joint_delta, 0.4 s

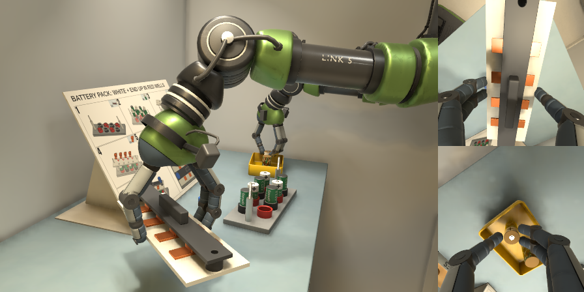R joints 25 -5 97 -14 -55 -157, 450 -413 54, -1 1 -100, -72 69 2, 25, tips 0 -22 145, 12 20 146, -12 20 147. L joints -2 26 69 -24 -61 -142, 684 236 124, 0 0 -100, 86 51 0, 74, tips 0 46 145, 12 -45 146, -12 -45 147. Torso joints 840. Base. Camera 642 675 348, -3 -97 -25, -100 2 4

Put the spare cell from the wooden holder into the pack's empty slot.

R495511536502452495513t500494500i500506500m500507500 L500500503500498499485t500477497i500519497m500519498 B500500500
